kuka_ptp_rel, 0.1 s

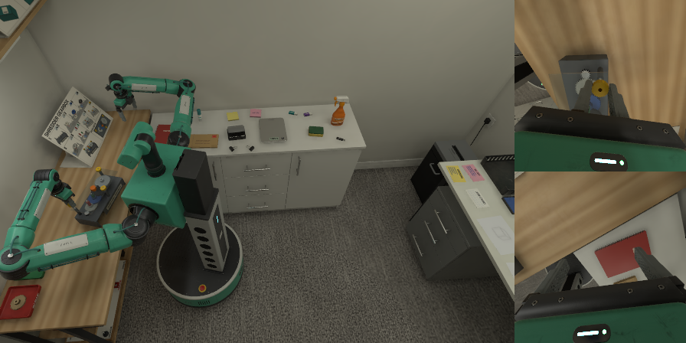R joints 114 79 -90 111 -77 110 -142, 457 -463 214, 1 0 -100, -8 -100 0, 110. L joints 114 41 -98 117 109 -89 153, 482 146 166, 0 0 -100, 98 -20 0, 27. Torso joints 519. Base. Camera -552 720 1406, 13 -60 -79, -98 -20 0

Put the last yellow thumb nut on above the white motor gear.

L: PTP_REL {A1 -0.57, A2 0.04, A3 -0.31, A4 0.34, A5 -0.71, A6 0.50, A7 0.22}
L: GRIP(0.0)
